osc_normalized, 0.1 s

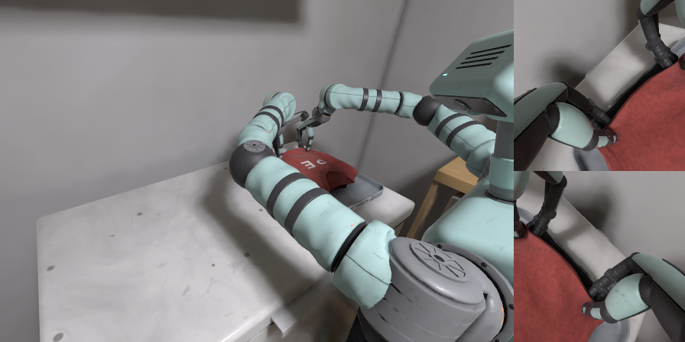R 650 -156 54, -27 16 -95, 96 11 -25, 7, tips 13 27 105, 17 47 106, 4 48 106. L 657 -35 54, -26 -16 -95, -96 17 24, 7, tips 13 -28 105, 18 -47 106, 4 -48 106. Base. Camera 104 496 447, 67 -54 -51, -60 -80 5

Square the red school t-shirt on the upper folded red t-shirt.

[-0.003, 0.001, 0.004, 0.001, 0.034, 0.000, 0.99, 0.000, 0.016, 0.001, 0.000, -0.017, -0.005, 0.000, -0.017, 0.001, 0.001, 0.001, 0.005, -0.003, 0.026, -0.002, 1.00, 0.000, -0.018, 0.001, 0.001, 0.013, -0.004, 0.000, 0.018, 0.001, 0.000, 0.000, 0.000]
